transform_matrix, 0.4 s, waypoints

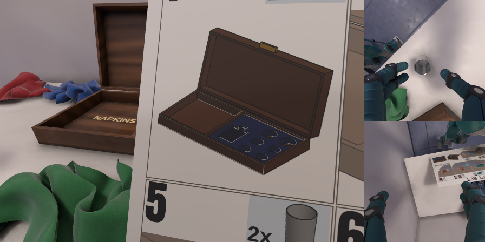R 310 -393 476, 0 0 -100, 0 100 0, 126, tips 0 -75 146, 12 74 147, -12 74 147. L 202 418 91, 0 0 -100, 61 79 0, 57, tips 0 38 146, 12 -37 147, -12 -37 146. Base. Head 17 29. Camera 195 27 205, 84 26 -48, 30 -96 0
right matrix: -1.000 0.001 0.002 0.310 0.001 1.000 -0.001 -0.393 -0.002 -0.001 -1.000 0.476; gripper: 0.126; thumb: 0.000 -0.075 0.146; index: 0.012 0.074 0.147; middle: -0.012 0.074 0.147
left matrix: -0.789 0.614 -0.005 0.202 0.614 0.789 0.000 0.418 0.004 -0.003 -1.000 0.091; gripper: 0.057; thumb: 0.000 0.038 0.146; index: 0.012 -0.037 0.147; middle: -0.012 -0.037 0.146
base: 0.000 0.000 0.000
head: 0.301 0.498

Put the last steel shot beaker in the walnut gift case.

right matrix: -1.000 0.001 0.002 0.310 0.001 1.000 -0.001 -0.393 -0.002 -0.001 -1.000 0.475
left matrix: -0.785 0.619 -0.008 0.203 0.619 0.786 -0.002 0.416 0.005 -0.006 -1.000 0.087
head: 0.299 0.497
